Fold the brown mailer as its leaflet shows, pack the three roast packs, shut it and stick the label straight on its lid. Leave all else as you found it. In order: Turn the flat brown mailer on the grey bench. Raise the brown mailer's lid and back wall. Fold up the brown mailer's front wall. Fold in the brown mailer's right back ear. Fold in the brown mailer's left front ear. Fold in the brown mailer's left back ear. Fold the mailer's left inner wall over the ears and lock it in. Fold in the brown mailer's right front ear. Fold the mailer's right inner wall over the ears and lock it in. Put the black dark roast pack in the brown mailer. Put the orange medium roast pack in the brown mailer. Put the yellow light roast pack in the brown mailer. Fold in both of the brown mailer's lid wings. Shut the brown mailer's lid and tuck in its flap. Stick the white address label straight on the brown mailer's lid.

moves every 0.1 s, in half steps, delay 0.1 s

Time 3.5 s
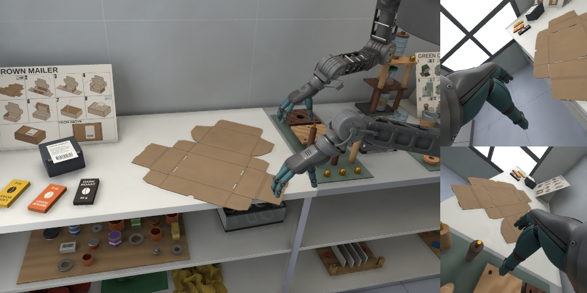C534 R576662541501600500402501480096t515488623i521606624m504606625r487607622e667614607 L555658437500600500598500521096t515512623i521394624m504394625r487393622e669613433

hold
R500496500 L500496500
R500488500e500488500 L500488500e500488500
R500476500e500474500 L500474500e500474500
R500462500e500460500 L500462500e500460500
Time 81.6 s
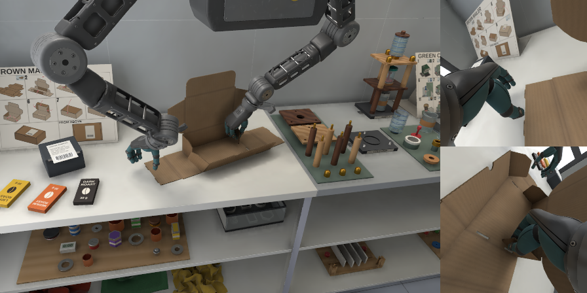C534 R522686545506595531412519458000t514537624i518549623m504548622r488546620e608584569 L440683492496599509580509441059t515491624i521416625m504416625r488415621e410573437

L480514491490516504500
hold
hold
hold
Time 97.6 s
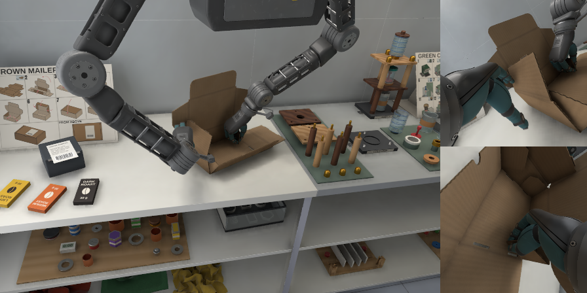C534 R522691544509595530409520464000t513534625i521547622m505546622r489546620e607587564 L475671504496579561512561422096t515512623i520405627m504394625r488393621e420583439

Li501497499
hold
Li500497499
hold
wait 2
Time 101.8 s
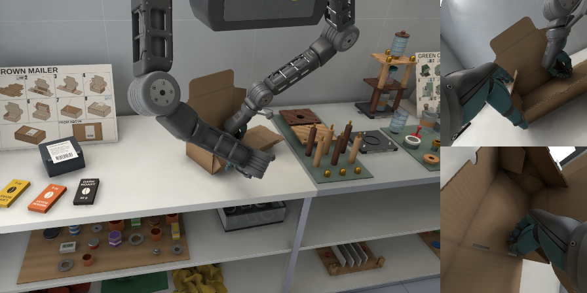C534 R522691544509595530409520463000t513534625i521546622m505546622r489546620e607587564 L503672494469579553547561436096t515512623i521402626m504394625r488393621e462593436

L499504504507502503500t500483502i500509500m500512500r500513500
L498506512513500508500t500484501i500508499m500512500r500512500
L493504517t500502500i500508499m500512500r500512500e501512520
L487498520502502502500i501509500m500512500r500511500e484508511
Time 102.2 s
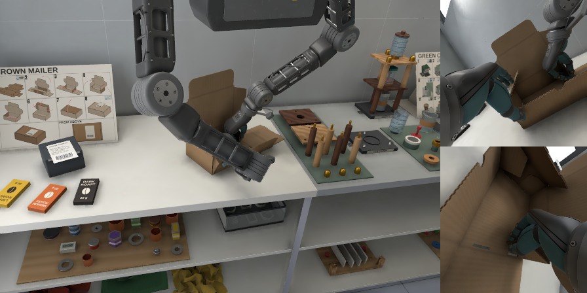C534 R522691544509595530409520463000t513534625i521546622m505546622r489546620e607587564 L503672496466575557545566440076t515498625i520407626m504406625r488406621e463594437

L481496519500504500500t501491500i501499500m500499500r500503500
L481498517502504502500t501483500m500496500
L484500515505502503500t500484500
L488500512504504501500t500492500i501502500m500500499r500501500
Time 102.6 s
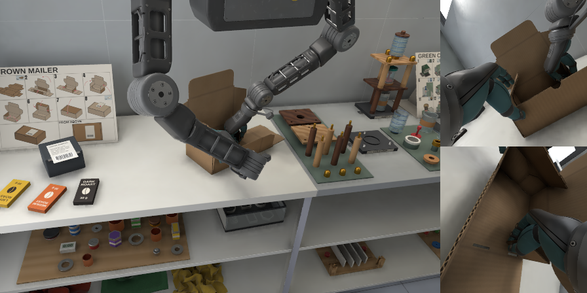C534 R522691544509595530409520463000t513534625i521547622m505546622r489546620e607587564 L500671500466574559544567440071t515494625i520408625m504408625r488411621e460595439

L494502511500512498500t500493500i501505500m500503500r500502500
L498506514491522493500r500503500
L503508516480524491500t501493500i501504500
L505510515474522488500m500501500
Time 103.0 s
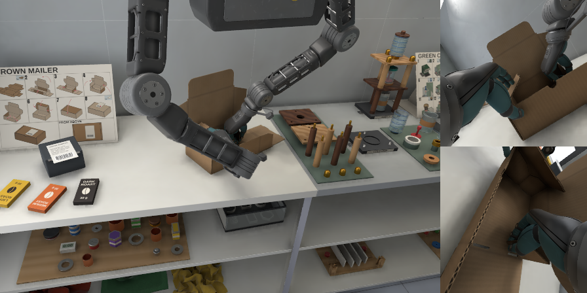C534 R522691544509595531409520464000t513534625i521546622m505546622r489546620e607587565 L500672502474576559539564434066t513492624i520411625m504411625r488414621e456595439

L505512515471514487500
L504512513469508487500t502493500i501504501m500503500r500503500
L502512514470504489500t501493500i500504501e477494498
L502510512472500490500i500504500m500503500r500503500e486496498
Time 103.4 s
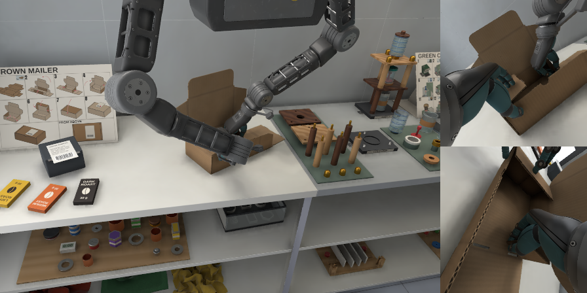C534 R522691544509595531409520464000t513534625i521547622m505546622r489546620e607587564 L502674504485589544538546420060t514488624i521413626m504412625r488416621e448592436

L502508510478494491500t501494500i500503500m500503500r500502500e498500498
L503508506485492494500i500502499r500502500
L500506502493494497500t501493499i500502500m500503500r500502500
Li500502500m500504500r500503500
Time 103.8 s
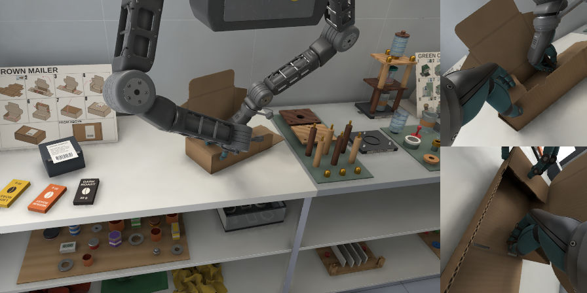C534 R522691544509595531409520464000t513534625i521546622m505546622r489546620e607587565 L502675505488594532543534416056t514487625i521418625m504414625r487417621e447592436

L498506500t502493499r500504500
Lt502495500
Lt502496500i500499500m500502500
L498504500498502498500t502494500i501500500m500503500
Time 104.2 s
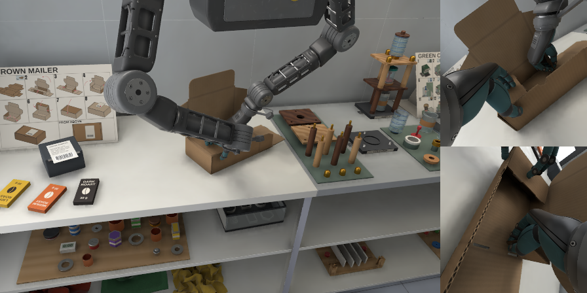C534 R522691544509595531409520464000t513534625i521547622m505546622r489546620e607587565 L502675505488594532543534417055t514487624i521419625m504415625r487417621e448592436

L498508498498510502500t502492500i500501500
L498512498495518507500i500502500m501504500r501505500
L498518500483514505500
L499524504470506501500
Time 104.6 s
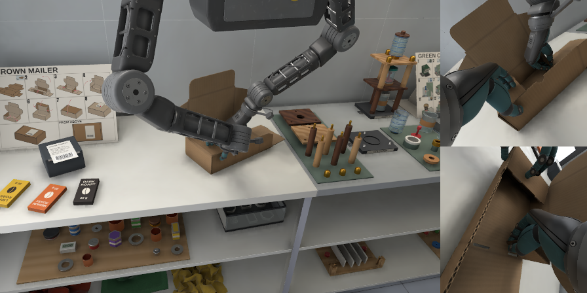C534 R522691544509595531409520464000t512534625i521547622m505546622r489546620e607587565 L503676505487595528535531412051t516485624i521420625m504418625r487418621e446592436

L497530505464500500500m500501500
L492532503464498500500t500492499i500503500m500503500r500506501
L486530498465498498500t500491499i500504500
L481528495469498497500t500490498i500504499m500503499
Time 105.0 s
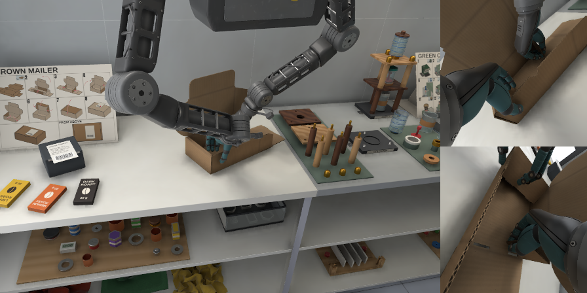C534 R522691544509595531409520464000t512534625i521547622m505546622r489546620e607587565 L503681505486599507536512407046t516482624i521422625m504420625r488421622e449592436

L478524490473500498500t500489498i500505499m500504499r499505500
L477520486480502499500t499493499i500503500r499505500
L477512484488504500500t499497500i500501500m500502500
L477506484494510499500t498500501r500505499
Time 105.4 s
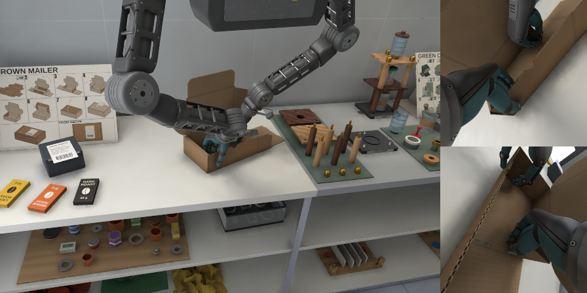C534 R522691544509595530409520463000t512534625i521547622m505546622r489546620e607587565 L500685503488599491535496406033t517474623i521427625m504424624r488425622e448593437

L483502481495526497500t498501501i500499500m500501501
L486502476495542497500e436486507
L488500476497548496500t499500500r500504500
L488500476499550496500r500505500
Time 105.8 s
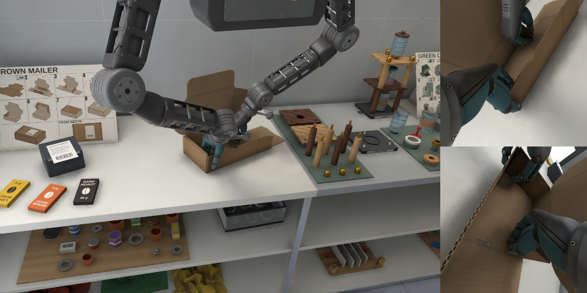C534 R522691544509595530409520463000t512534625i521547622m505546622r489546620e607587564 L497685499487599491511493401035t515476624i521426625m504425625r488426622e437590438

L486500476499550494500t500507500i500497500m500497500r500495500
L484500478499544496500
L487500486500528498500t500507500i500497500
hold
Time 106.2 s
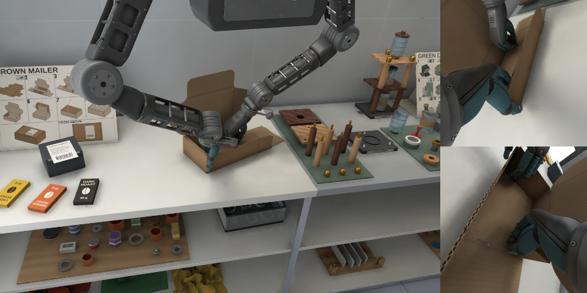C534 R522691544509595530409520463000t512534625i521546622m505546622r489546620e607587564 L495685496488599495483493402043t515481624i521424625m504423625r488422622e428587439

Lr499500500
hold
L495502497500504498500t500494500i500504500m500505500r499500500
L491502493500520498500t500495500
L485502492502538498500t500495500i500504500m500505500
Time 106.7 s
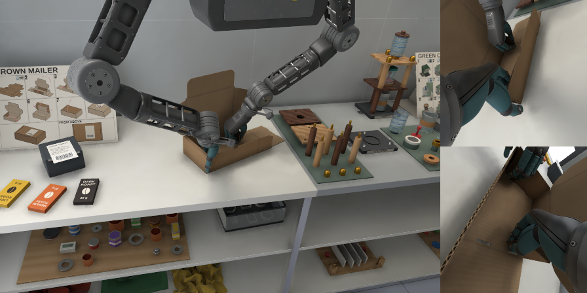C534 R522691544509595530409520463000t512534625i521547622m505546622r489546620e607587564 L495685496488599495480493402044t515483624i521423625m504423625r488421622e426587440

L481500493504548497500t500496500i500504500m500505500
L479502493503550495500i500504500m500505500
L481502497503550495500t500497500i500504500m499500500
L484504503505550495500t500497500i500504500
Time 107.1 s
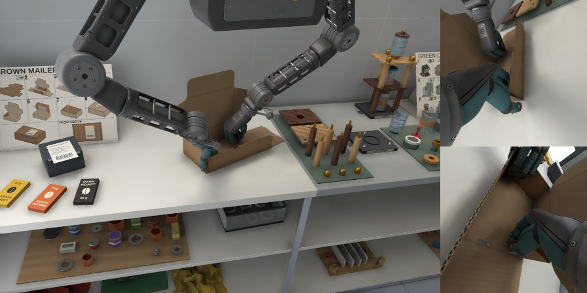C534 R522691544509595530409520463000t512534625i521547622m505546622r489546620e607587564 L492685496490599501452496412033t515477624i521429625m505429626r487420622e417583444

L489506506506544497500t500497500i500503500
L491506508506538499500t500496500i500503500
L497504505504528501500i500499500
L501504504502518502500t499496500
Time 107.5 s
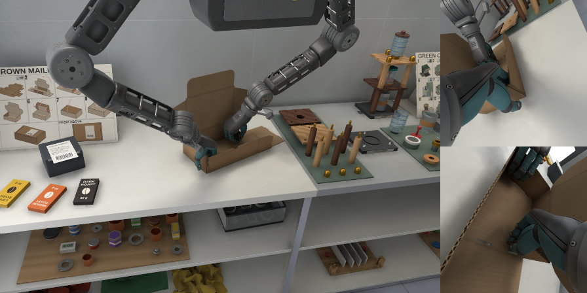C534 R522691544509595530409520463000t512534625i521547622m505546622r489546620e607587564 L490686497493599507428500431028t516473624i521432625m504428625r487421622e410581451

L505504503500510502500
L507504505t500497500
L506504501500500500500t500497500i500500501
L506502501t500497500i500499500
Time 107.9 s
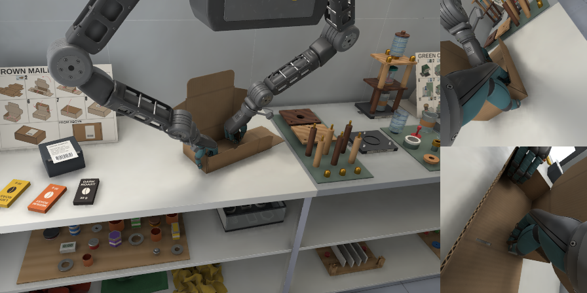C534 R522691544509595530409520463000t512534625i521546622m505546622r489546620e607587564 L491687499492599509422500438025t515470624i521430625m503428625r487421622e409582455

L504502501t500501500i500501500m501501500
L505502503t501490497i500508498m501504499r500502500
L504502501t503478492i500514497m500507498r501503500
Lt504470487i499516495m500508497r501505499
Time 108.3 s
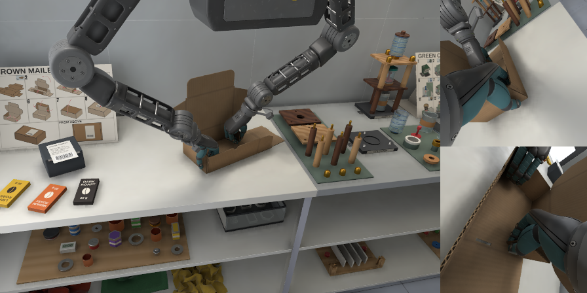C534 R522691544509595530409520463000t512534625i521546622m505546622r489546620e607587564 L492687499492599509422500437025t515470625i521431625m504429625r487421622e409583455

Lt503473488i499512496
Lt501477490i500508497m500504499r500504499
Lt500481492r500503500
Lt500480491i500507498m500502500r500503500
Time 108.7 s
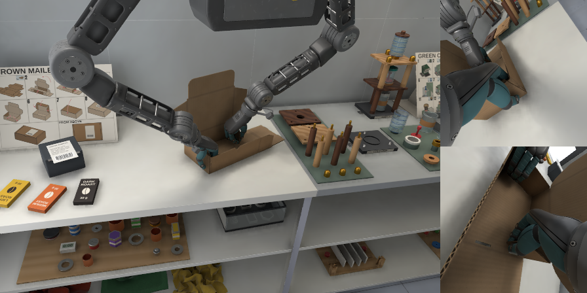C534 R522691544509595531409520464000t512534625i521546621m505546622r489546620e607587565 L491688498492599509422499437005t517460622i521441623m504438622r488427621e409583455

Lt500479491i499508498m500502500
Lm500502500r500503500
Lt499478490i500509497
Lm500502499r500502500
Lr500502500
Lr500502500
R508520497t504524491i499495498 Lm500502499r500502500
R506512497t501507499i500499500m500499500 L503498504t499478490r500502500
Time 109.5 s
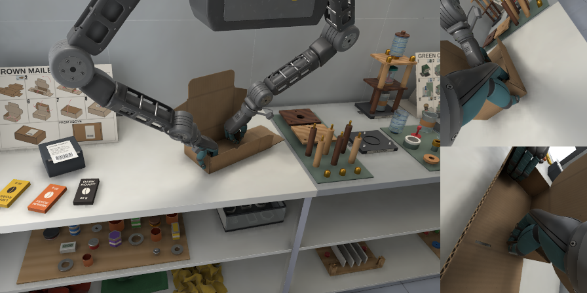C534 R522691544509595531409520464000t512534625i521546621m505546622r489546620e607587565 L491688498492599509422499437004t517460622i521441623m504440623r488433621e409583455

R504504499500500500500t500499500i500501500m500501500r500501500 L500500498r500502500
R502498498t500498499i501504500m500504500r500504500 Lt498478490i499510497m501504499r500502500
R499488494t501497499i501507501m500507501r500507500 Lt498480491r500502500
R496472490t502486499i502521503m500518502r500524502 Li499513496m500507498r500502500
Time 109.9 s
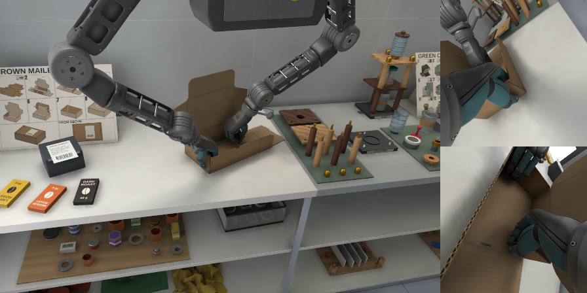C534 R522691544509595531409521464003t511530625i521548621m505548622r489549620e608587565 L491688498492599509422500437004t516458622i521439624m504438623r488435621e409583454

R496458487t503477499i500524504m500528503r499527502
R495448483t502485499i499521502r499519501e510486511
R495438481500498498500t501495500i499513501m499514501r499511500 Lt499479490m501507497r500502500
R499424482499494492500i499507500 L494502501500502500500
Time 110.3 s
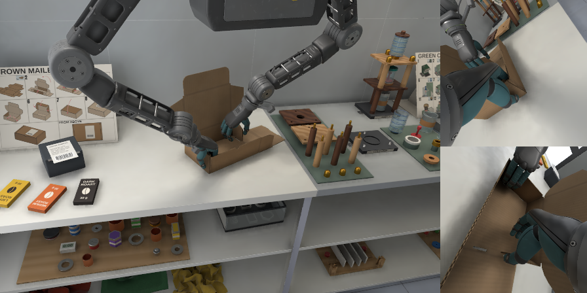C534 R521682541509595531409520463049t514511624i522574625m505576625r488575622e610585566 L491688498492599509422500437004t516458622i520440624m504439624r488437621e409583454

R494414479498490486500t501503500r500504500 L486502502500504500500
R471420474497486480500m500501500 L476502504500506500500
R444438469496484478500t500502500i500501500 L472500505500508500500t499480491m500508497r500502499
R417462467497484480500 L470500503500508500500
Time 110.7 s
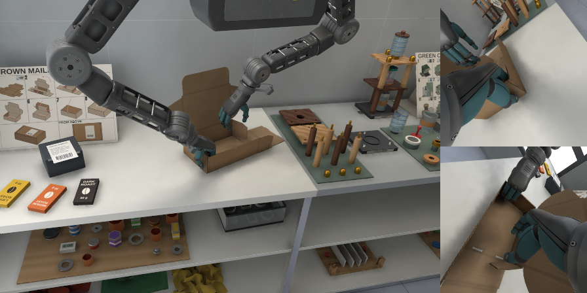C534 R518665536516594530415529456050t515514624i521578625m504579625r488580622e608582571 L489688498493599510420501440004t516458622i520440624m504439623r488437621e408582455

R405480467497486482500 L474500504500508500500
R402488470497488482500e368530502 L482502503500506500500
R401490468497488482500e369522494 L486502502500504500500
R403496466498490486500e375516480
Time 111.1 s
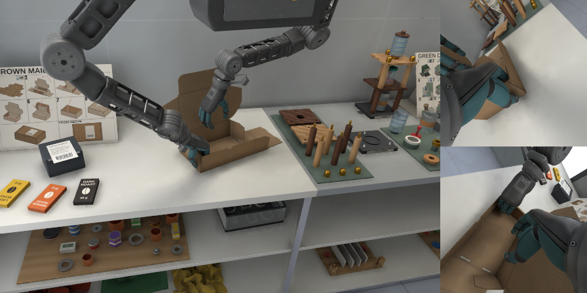C534 R500661530525592530424538447050t515514624i521579625m504579625r488580622e584589573 L484688499494599510417501444004t516458623i520440624m504439623r488438620e404579457

R411504462498492490500
R429512465499496494500
R451516472500498498500 Lt498479491m501508496r500501500
R475512484
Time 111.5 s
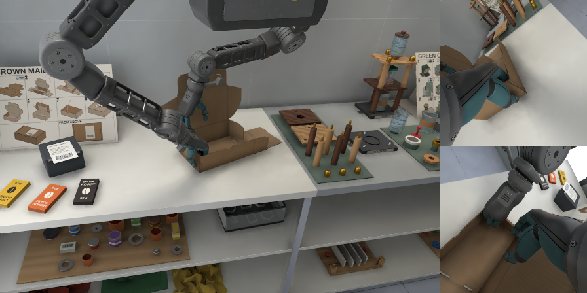C534 R483662523530590530429543443050t515515624i521579625m504579625r488580622e562591568 L483688499494599510417501444004t516459623i520440624m504439623r488438620e404579457

hold
hold
hold
hold
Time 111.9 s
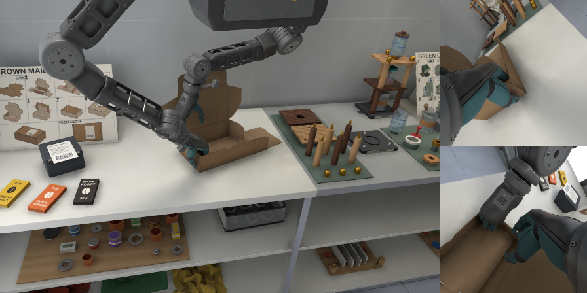C534 R481663521530590530429542443050t515515624i521579625m504579625r488580622e559592566 L483688499494599510417501444004t516458623i520440624m505439623r488438621e404579457

hold
R500502500
R498502500
hold
Lt497480491m500509496r500502499
hold
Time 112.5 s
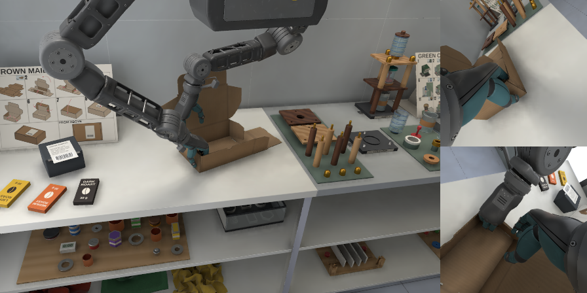C534 R481663521530591530429542443050t515515624i521579625m504579625r488580622e559592565 L483688499494599510417501444004t515458623i520440624m504439623r488438620e404579457

hold
R496508499
R489522496
R489530494 L500502498
R495528497 L500504498
R500524500 L500506500m500510495
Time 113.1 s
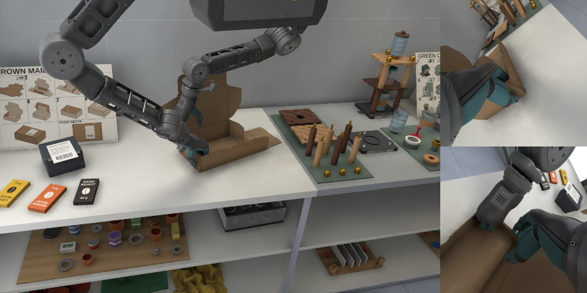C534 R479666521530590530429542443050t515515624i521579625m504579625r488580622e557593564 L483688499494599510417501444004t515458623i520440624m504439623r488438620e404579457

R504524501 L500510500
R509526507 L500512500
R516530510i500506501m500504501 L500514500
R518532513i500509502m500506502 L500514500
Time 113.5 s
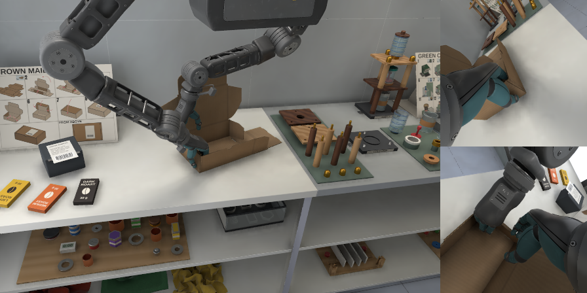C534 R478669520529591529429541443044t515515624i521573624m504575624r488580622e557593562 L483688499494599510417501444003t515458623i520440624m503439623r488438620e404579457

R523536516i500511502m500508502 L500516500
R525536518i500513502m500510502 L500516500
Ri500516502m500512503 L500514500498500502500
Ri500518502m500513503 Lt505477488i500513495m501505499r500501500
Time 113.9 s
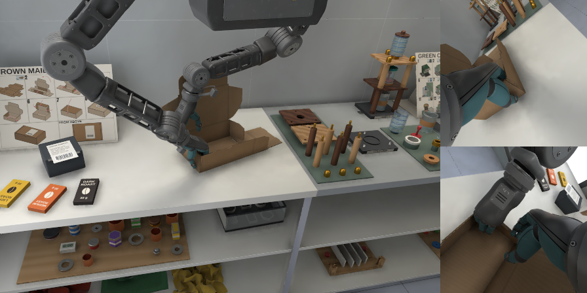C534 R478670520526592528428538442042t515515624i521571624m504573623r488580622e559594563 L484689499494599511417501444003t513458623i520440624m503439623r488438620e405579457

R523534516507500491500i500519502m500514504
Ri500521502m500515504
Ri500522502m500517504 Lt504478490
R523536514i500524502m500518504 L502512500t502489496i500506498m500503499r500501500
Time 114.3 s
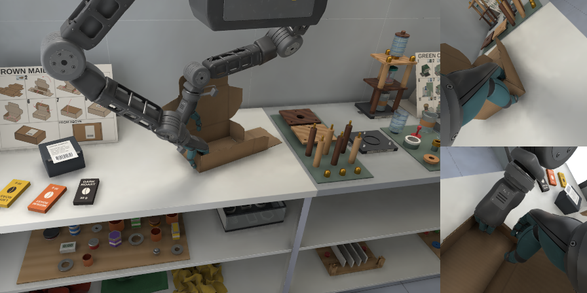C534 R479670520526593528428538441043t515515624i521572624m504574623r488580622e559594563 L483689499494599510417500444003t514458622i521440624m504439623r488438621e405580458

Ri500525501m500518504 L507512503500500500500t500501500i500499500m499500500r500499500
Rm500519504 Lt500502500i500498500m500498500r500497500
Ri501526500m500519504 L507508503t500504500i500496500m500495500r500495500
Ri501527499m500520503 L504506501t500511501i500489502m500492501r500493500
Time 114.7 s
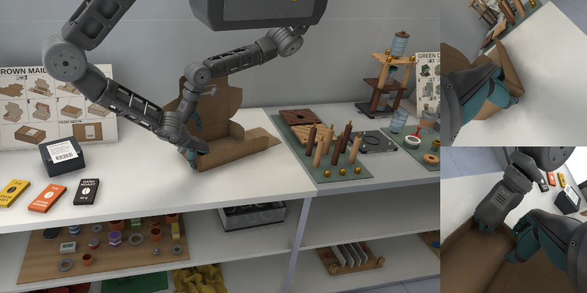C534 R479670521526593527428537441045t515515624i521573625m504576624r488580622e559594563 L484690500494599510417501444007t514462623i521440623m504438623r488437621e405580458

Ri501528499m501520503 Lt501514501i500485502m500495501r500496501
Ri501528498m501520503 L502506500i500482503r500498501
Ri501529498m500520503 Lt501505500i501481503m500499501
Ri501529498m500521503 L504510499t500501500i501481503
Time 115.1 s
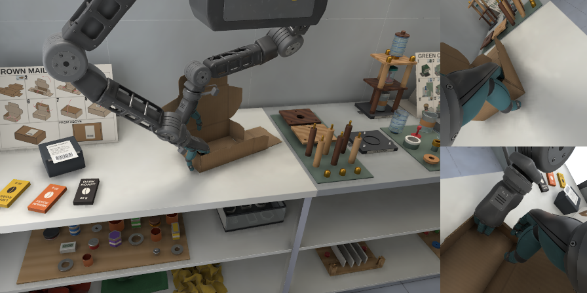C534 R479670521525593528428537441046t515515624i521575625m504577624r488580622e560593564 L484690500494599510417501444025t515475624i520437623m504432624r488431621e405580458

Ri501530497 L504512501i501480503
Li501479503r500499500
Ri500531497m500521503 L504514499i501479503
Li501481502
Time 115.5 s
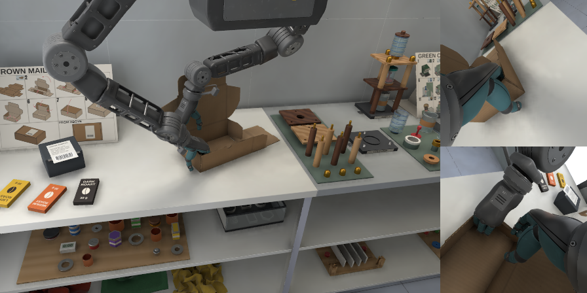C534 R479669521525593528428537441049t515515624i521577625m504579624r488580622e560593564 L484690500495599511417501444030t515476624i521430624m504431625r488431622e405580458

Rm499518503 Li501485502
Ri501516497 Li502488502
Ri501504499m500498500 Li502494502
Ri501496501m500486499 Li502500501
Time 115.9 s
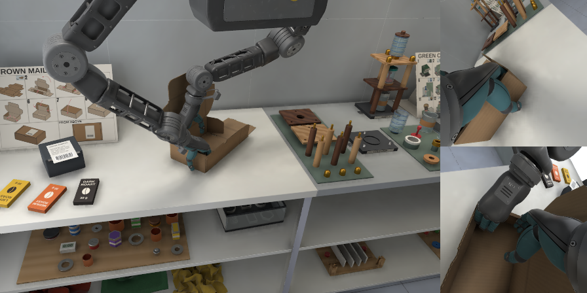C534 R482675522528591529429540442071t515514624i521603623m504597628r488580622e560594563 L485690500496599511417503444037t515476624i521415626m504431625r488430622e405581457

Ri500492502m500484498 Li501504501
Ri500488502m500489498 Li501507501
Ri499483501 Li501509500
Ri499485500 Li501510500
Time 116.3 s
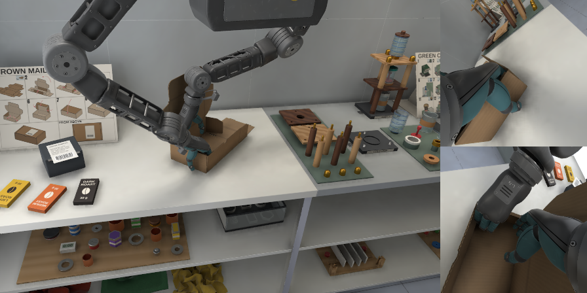C534 R481674522530591530430542443059t515514624i522595625m504581626r488580622e559594562 L485690500497599511417503444037t515476624i521416627m504431625r488430622e406580457

Li500512499
R498494498i500496500 Li500513499
R493486495 Li500515498
R488478492 Li500517498
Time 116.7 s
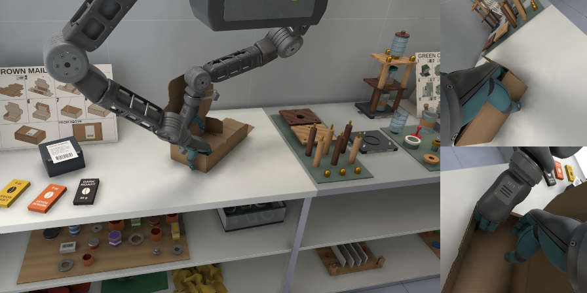C534 R482674522530590530430542443050t515515624i521580625m504580625r488580622e559594562 L486690500497599511417504444036t515476624i522418627m504431625r488430622e406581457

R488474490 Li499517497
R491470493 L491516495i499516497
R498468498 L491510495i499504499m500501500r500504500
R500474500 L493502497t501492499i500502500m500502500e498500500
